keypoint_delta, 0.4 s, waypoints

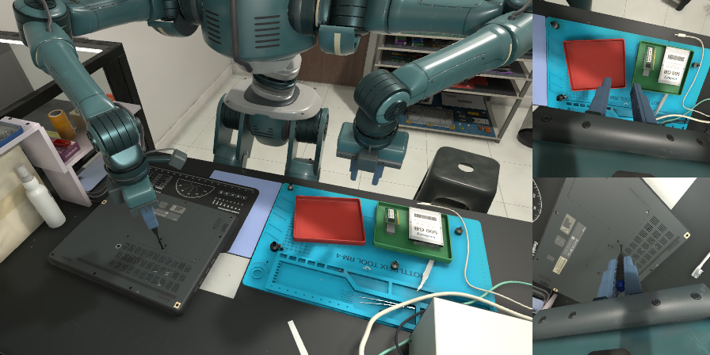R -245 498 437, 1 100 1, 48 1 -88, 10. L 181 447 494, 10 96 25, 93 0 -36, 31. Base. Camera 625, -2 67 74, 100 3 0

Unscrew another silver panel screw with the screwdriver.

R500503500494501475505500524 L500500500 B499500500
